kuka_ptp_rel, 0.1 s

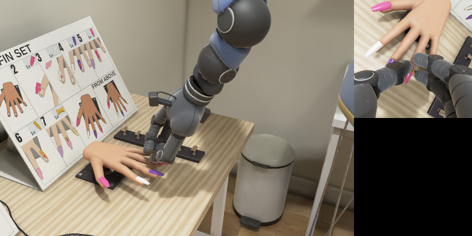R joints 124 -2 -128 124 -63 -6 -67, 642 20 84, 41 -22 -88, 2 -97 25, 1, tips 0 -12 177, 15 9 177, -15 13 179. Torso joints 615. Base. Camera 671 779 599, -8 -87 -49, -100 7 4

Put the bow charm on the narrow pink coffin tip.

PTP_REL {A1 -0.39, A2 -0.20, A3 -0.16, A4 -0.22, A5 -0.08, A6 -0.09, A7 0.44}
GRIP(0.0)
